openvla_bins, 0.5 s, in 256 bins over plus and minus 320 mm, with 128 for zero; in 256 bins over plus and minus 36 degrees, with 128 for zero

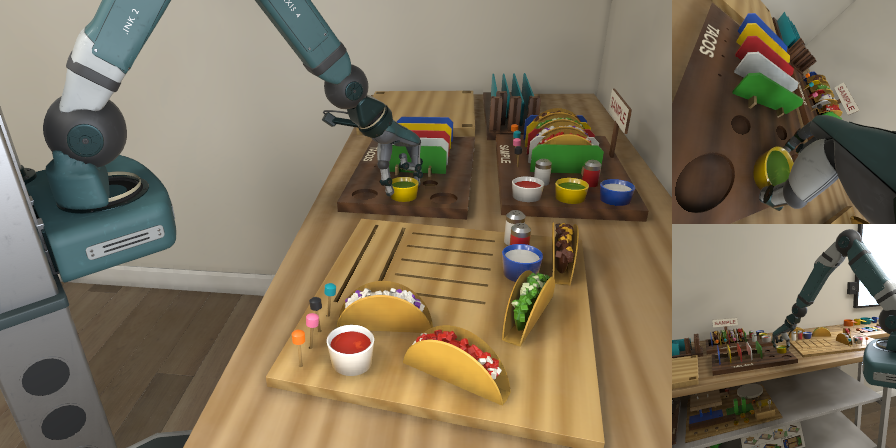R 133 -78 1096, 14 93 33, 83 -29 47, 35, tips 15 12 125, 15 78 125, 6 45 63. Base. Camera 495, -6 -88 -46

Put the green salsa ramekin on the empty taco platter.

128 128 128 128 128 128 121 128 124 128 128 133 128 128 128 131 128 128 128
